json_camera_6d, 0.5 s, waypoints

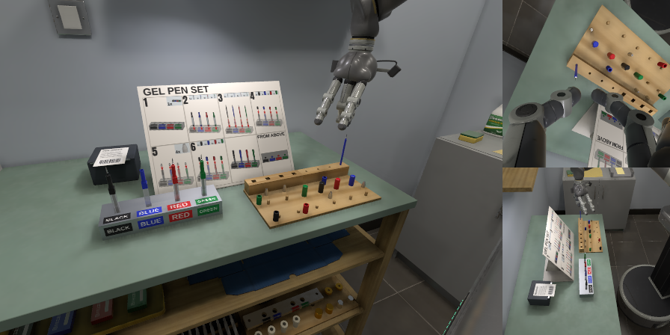R 265 -135 716, -6 91 41, -59 30 -75, 14, tips 0 -20 176, 30 125 157, 0 17 178, -30 125 157. Camera 389, 3 -89 -46
{"arm": {"position": [0.265, -0.135, 0.716], "rotation": [0.804, 0.292, -0.518, -0.591, 0.300, -0.748], "gripper": 0.014, "thumb": [0.000, -0.020, 0.176], "index": [0.030, 0.125, 0.157], "middle": [0.000, 0.017, 0.178], "ring": [-0.030, 0.125, 0.157]}}

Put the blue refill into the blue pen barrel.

{"arm": {"position": [0.283, -0.126, 0.731], "rotation": [0.803, 0.292, -0.519, -0.593, 0.306, -0.745], "gripper": 0.014, "thumb": [0.000, -0.020, 0.176], "index": [0.030, 0.125, 0.157], "middle": [0.000, 0.018, 0.178], "ring": [-0.030, 0.125, 0.157]}}
